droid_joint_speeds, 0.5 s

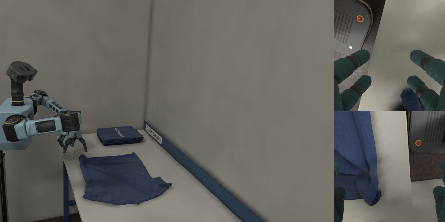R joints 103 13 -103 106 -81 77 89, 366 26 951, 0 0 -100, -100 -3 0, 112, tips 18 -66 131, 19 66 131, -19 66 131, -19 -66 131. L joints 80 88 -99 141 -104 73 79, 307 268 877, 2 -9 -100, 90 44 -2, 46, tips 19 31 131, 19 -30 131, -19 -31 131, -19 31 131. Torso joints 692. Base. Camera 368 -1792 1750, 30 92 -27, 96 -28 9

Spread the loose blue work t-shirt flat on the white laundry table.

[-0.02, 0.04, -0.05, 0.05, -0.04, -0.04, 0.13, 0.00, 0.000, 0.000, 0.000, 0.000, 0.000, 0.000, 0.000, 0.000, 0.000, 0.000, 0.000, 0.000, -0.01, -0.44, 0.05, -0.20, -0.01, 0.12, 0.63, 0.63, 0.000, 0.012, 0.004, 0.000, -0.024, 0.006, 0.000, -0.022, 0.006, 0.000, 0.023, 0.006, 0.000, 0.000, 0.000, 0.000]
